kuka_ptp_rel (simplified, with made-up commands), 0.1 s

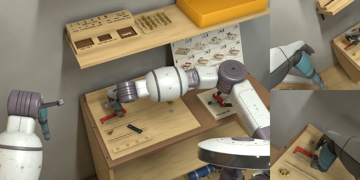R joints 134 13 -95 93 61 -80 81, 802 166 50, -1 0 -100, 100 4 -1, 10, tips 24 36 133, 26 78 135, 9 55 93. L joints 143 80 -68 106 87 -93 26, 643 495 317, 0 0 -100, -100 0 0, 119, tips 22 14 152, 30 -130 154, 6 -130 154. Torso joints 282. Base. Camera -136 444 1195, 64 -26 -72, -40 -92 -2

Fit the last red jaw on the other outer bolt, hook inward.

R: PTP_REL {A1 -0.96, A2 -0.53, A3 0.46, A4 -1.65, A5 1.69, A6 0.56, A7 -2.20}
R: GRIP(9.2)
